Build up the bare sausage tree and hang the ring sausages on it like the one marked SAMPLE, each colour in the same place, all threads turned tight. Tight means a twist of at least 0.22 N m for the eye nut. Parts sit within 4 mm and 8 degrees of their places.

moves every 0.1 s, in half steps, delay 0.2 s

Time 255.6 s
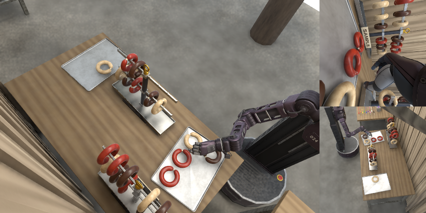C560 R575770347443571541424472442024t513514604i513565605m505537562r491534556l482533550e655767392

hold
hold
hold
R501508498
R499518497499502502500
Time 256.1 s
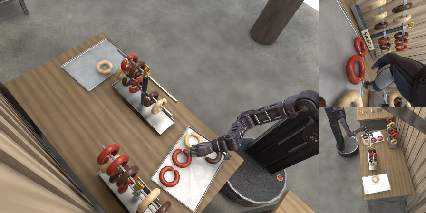C560 R573772343452582532420474445024t513514604i513565605m505537562r491534556l482533550e654767389

R499538497
R500552500
R500558500
R500552500
R501538498
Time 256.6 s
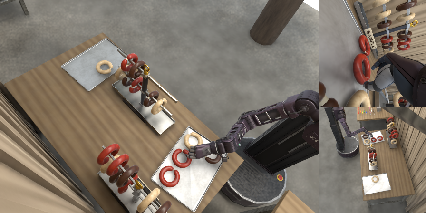C560 R573779343452582532420473446024t513514604i513565605m505537562r491534556l482533550e656768389

R503524499
R503510499
R503506499
hold
Rt502504500i500496500
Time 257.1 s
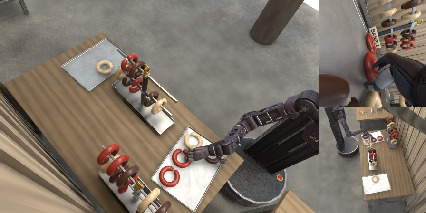C560 R573786343451581532420473446023t511515604i513565605m505537562r491534556l482533550e659769389

hold
Ri500496500
Rt502503500i500496500
Rt502503500
Ri500496500
Rt502503501i500501500
hold
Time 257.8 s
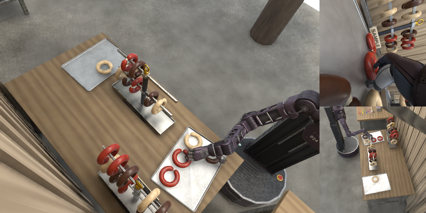C560 R573786343451582532420473446015t511520604i513560605m505537562r491534556l482533550e659769389

Rt502501500
Rt502505499i500492499r500500499
Rt503512497i502485497m501500497r500500497l501500498
Rt503518495i502480495
Ri502483495
Rt503519494i502482494m500500497r500500498l501500498
Rt503512497i502488497r500500498
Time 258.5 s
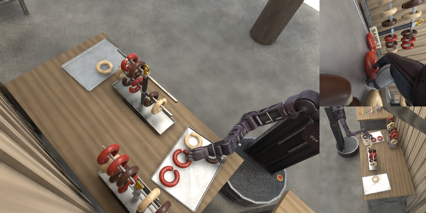C560 R573786343452582532420473446011t511523604i513557605m506537559r491534553l482533548e659769389

Rt503507499i501493499m500500497r500500498l500500498
Rm500500497r500500498l500500498
Rt503508498i501491498r500500498
R500498500t502507498i501492498m500500498r500500498l500501498
R500494500m500501498r500501498
R502478501
R503456499r500501499l500501499
R502440501492498503500r500501499
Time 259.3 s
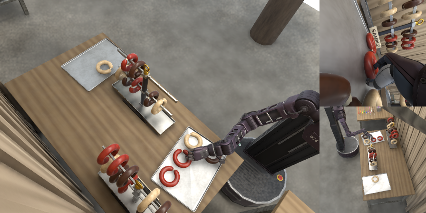C560 R573786343452582532420473446011t511523604i513557605m506537554r492534549l482534544e659769389

R503432504478492504500
R504430506462486508500t502510498i501491498r500501499
R505430512452480511500t502512497i501489497
R506426514444476512500t502514496i501487496
R508418520442474513500t502515495i502485495e509478583
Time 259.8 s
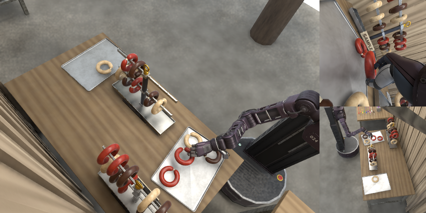C560 R573774343449584519423465447012t512523604i513557605m506538553r492535548l482535543e657768393

R508408520441472510500t502517495i502483495
R509402522444470507500t502518494
R507394526446468504500
R507390526453468500500
R505388525457470496500
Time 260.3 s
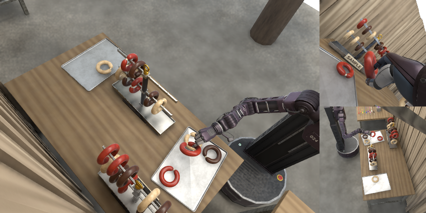C560 R574754346443576469438436455011t512523604i513556605m506538553r492536547l482535543e658762411

R503394524464472495500
R503400524468476492500
R502408521473480491500e479426545
R502406521475480487500e480446526
R500400522476480485500t501517495i503483494
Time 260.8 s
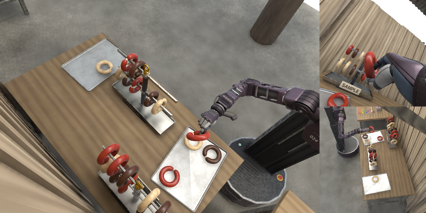C560 R575728352457561434446424465010t512524604i512556605m506538553r492536547l482535543e652743431

R500386527473478482500
R500372531472476476500
R501366534469474468500
R498364535469476459500
R498376530476482454500e463422501
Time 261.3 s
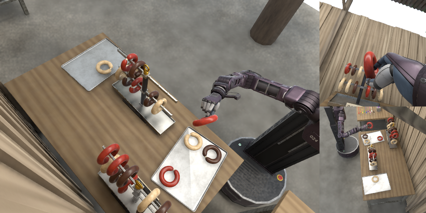C560 R575706357474551418442424471011t511523604i513556605m506538553r492536547l482535543e646732433

R499396524488492453500
R501428516500498462500
R501460507504500475500
R501484503504502488500
hold
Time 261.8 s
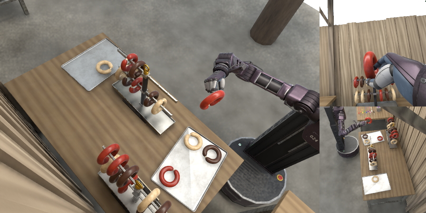C560 R576676364503540408421445473011t511523604i513555605m506538553r492536547l482535543e638716433

hold
hold
hold
R502500496
hold
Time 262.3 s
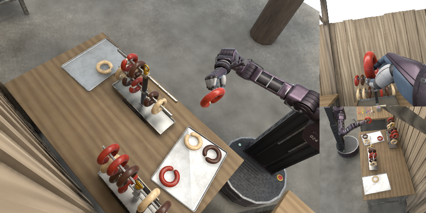C560 R576674365505541409418450473011t511523604i513555605m506538553r492536547l482535543e637713433

R502500496
R502500496
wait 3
B500498500
B500494500
B500489500
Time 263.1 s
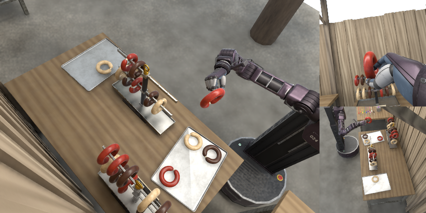C560 R575674364505541409418450473011t511523604i513555605m506538553r492536547l482535543e637713433

B501483500
B501477500
B501471500
B501466500
B501461499
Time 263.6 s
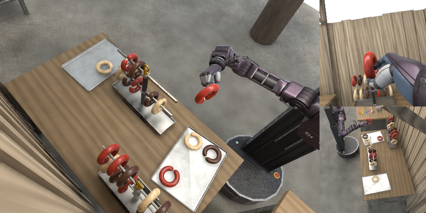C560 R569674370505541409418450473011t511523604i513555605m506538553r492536547l482535543e632713437

B501456499
B501452500
B502449500
B502446500
B502443499
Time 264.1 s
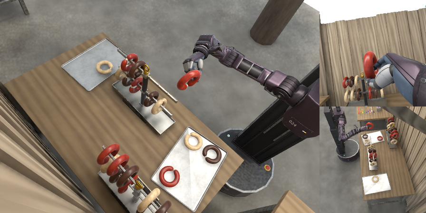C560 R553674385505541409418450473011t511523604i513555605m506538553r492536547l482535543e616713451

Rt501519494 B502440500
B502439500
B501438500
B501437499
B502437499
